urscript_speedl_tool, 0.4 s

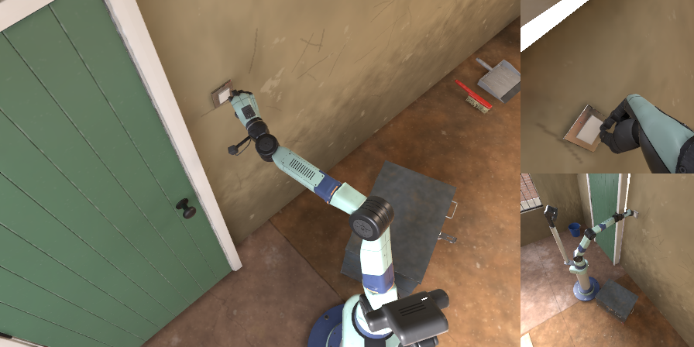R -205 1283 963, -40 50 77, -23 -86 45, 0, tips 14 37 123, 19 48 125, 6 43 68, -10 41 61, -21 40 55. Camera 2598, -7 88 46, 100 8 0

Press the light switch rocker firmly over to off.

speedl(in_tool([0.002, -0.001, 0.002, 0.00, 0.00, 0.00]), a=5)
rq_move(255)
set_thumb([0.000, 0.000, 0.000])
set_index([0.000, 0.000, 0.000])
set_middle([0.000, 0.000, 0.000])
set_ring([0.000, 0.000, 0.000])
set_little([0.000, 0.000, 0.000])
